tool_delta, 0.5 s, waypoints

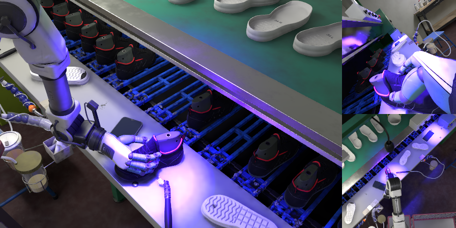R -49 690 599, 88 34 33, 35 0 -94, 39, tips 16 17 124, 20 69 125, 4 72 125, -13 77 121. Camera 1552, 0 68 73, 100 0 0

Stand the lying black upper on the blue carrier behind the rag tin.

R515488497502500499485t504545483i500474491m500485495r501494499
